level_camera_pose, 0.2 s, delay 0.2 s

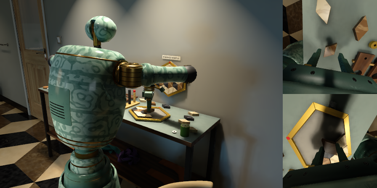R 51 485 1281, 0 100 0, -17 0 -99, 37. L -335 494 1573, 0 100 0, 67 0 74, 56. Base. Camera 1305, 0 29 96, 100 0 0
R513621570500600500483500401037 L416623643500600500567500574056 B500500500

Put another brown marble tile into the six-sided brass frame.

R512624570500600500484500401029 L416627643500600500566500575056
